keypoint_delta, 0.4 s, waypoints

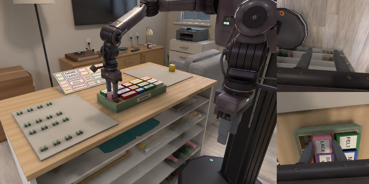R -131 393 858, 0 100 0, -67 0 74, 42. L 230 299 400, 0 100 0, -72 0 -69, 51. Base. Camera 467, 0 41 91, 100 0 0

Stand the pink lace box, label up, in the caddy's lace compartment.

R500509500497500503503500496 L500500500500500500500500500 B500500500
